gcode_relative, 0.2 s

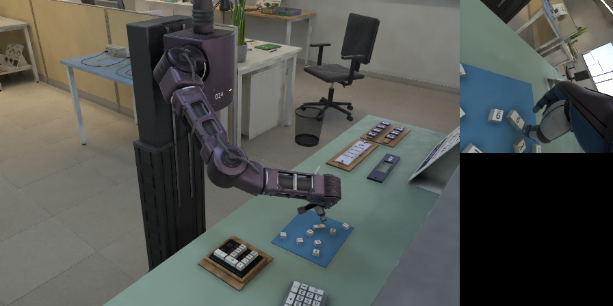R 481 -21 808, 21 23 -95, -66 75 3, 13, tips 13 21 105, 12 58 105, 5 36 62, -9 34 55, -18 33 50. Base. Camera 735 -940 1502, -47 75 -47, 85 53 1

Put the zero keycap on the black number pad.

G91 G1 X0.2 Y0.3 Z-5.3 A-0.1 B0.1 C0.1 S13.2
